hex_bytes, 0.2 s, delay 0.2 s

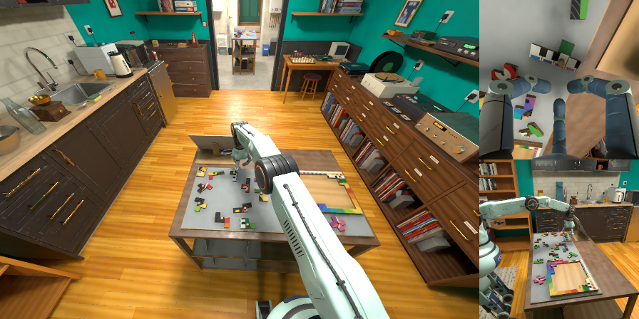R 3 684 610, 0 100 -1, 28 1 96, 26, tips 0 -21 133, 18 11 133, -18 11 133. Base. Camera 1563, 0 72 70, 100 0 0

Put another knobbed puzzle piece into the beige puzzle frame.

800800800800800800D1B800800800800800800800800800802852800
